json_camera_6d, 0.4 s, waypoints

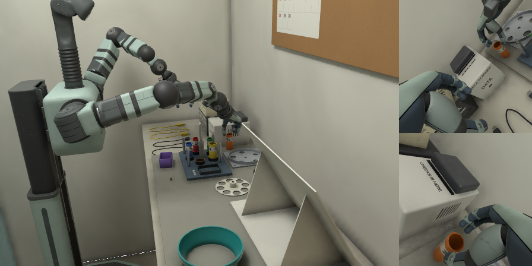R 130 -4 1501, -9 84 54, 84 -23 50, 43, tips 12 11 105, 20 67 106, 5 66 105, -8 34 55. L -67 -125 1563, 6 93 35, -98 12 -15, 44, tips 12 -11 104, 20 -67 105, 5 -68 105, -8 -34 56. Base. Camera 620, -5 -94 -35
{"right": {"position": [0.130, -0.004, 1.501], "rotation": [-0.539, -0.499, 0.679, 0.837, -0.229, 0.496], "gripper": 0.043, "thumb": [0.012, 0.011, 0.105], "index": [0.020, 0.067, 0.106], "middle": [0.005, 0.066, 0.105], "ring": [-0.008, 0.034, 0.055]}, "left": {"position": [-0.067, -0.125, 1.563], "rotation": [0.180, 0.337, -0.924, -0.982, 0.116, -0.149], "gripper": 0.044, "thumb": [0.012, -0.011, 0.104], "index": [0.020, -0.067, 0.105], "middle": [0.005, -0.068, 0.105], "ring": [-0.008, -0.034, 0.056]}, "base": [0.000, 0.000, 0.000]}

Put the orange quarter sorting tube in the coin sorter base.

{"right": {"position": [0.132, 0.017, 1.509], "rotation": [-0.539, -0.500, 0.678, 0.837, -0.230, 0.496], "gripper": 0.008, "thumb": [0.012, 0.026, 0.105], "index": [0.020, 0.053, 0.106], "middle": [0.005, 0.054, 0.105], "ring": [-0.008, 0.034, 0.055]}, "left": {"position": [-0.067, -0.125, 1.563], "rotation": [0.181, 0.338, -0.924, -0.982, 0.116, -0.150], "gripper": 0.044, "thumb": [0.012, -0.011, 0.104], "index": [0.020, -0.067, 0.105], "middle": [0.005, -0.068, 0.105], "ring": [-0.008, -0.034, 0.056]}, "base": [0.000, 0.000, 0.000]}
